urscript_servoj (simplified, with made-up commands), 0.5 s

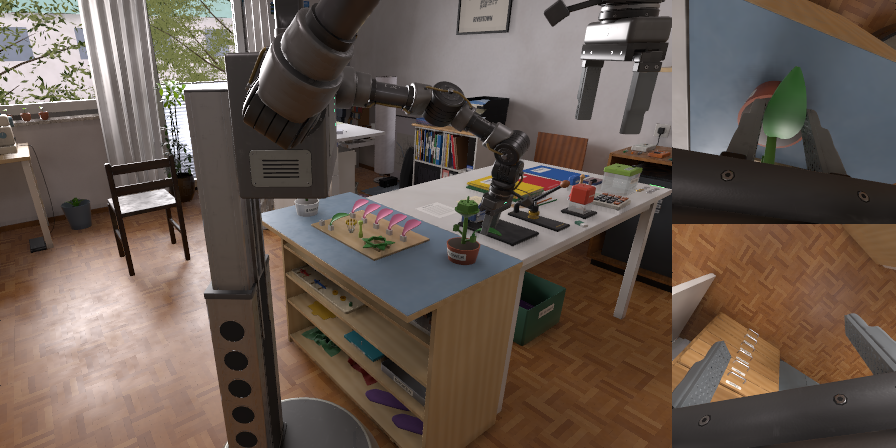R joints 145 28 -139 87 -77 47 134, 531 -344 590, 0 0 -100, 0 100 0, 110. L joints 83 16 -128 46 -65 20 -99, 610 332 138, -13 12 -99, -71 -70 1, 35. Torso joints 861. Base. Camera 196 -957 681, -6 92 -38, 100 5 -2
right: servoj([2.5269, 0.4827, -2.4277, 1.5237, -1.3445, 0.8214, 2.3379])
right: rq_move(0)
left: servoj([1.4447, 0.2733, -2.2356, 0.8085, -1.1319, 0.3445, -1.7294])
left: rq_move(173)
set_torso([0.861])
set_base([0.000, 0.000, 0.0000])

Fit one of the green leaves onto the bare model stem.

left: servoj([1.4418, 0.2697, -2.2380, 0.8019, -1.1299, 0.3461, -1.7296])
left: rq_move(129)
set_base([0.000, 0.000, 0.0006])
